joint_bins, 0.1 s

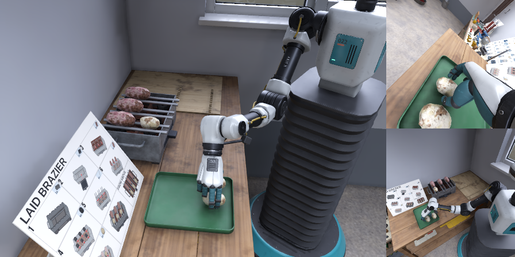R joints 37 -3 71 17 -75 -33, 620 -144 839, 0 0 -100, 83 56 0, 54, tips 15 12 124, 24 81 125, 6 81 125, -10 41 66, -21 39 59. Torso joints 361. Base. Camera 1204 199 1561, -66 -49 -57, -62 79 3

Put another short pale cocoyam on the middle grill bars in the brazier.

128 128 128 128 128 128 144 128 128 128 128 128 128 128 128 128 128 128 128 128 128 128 128 128 128 128
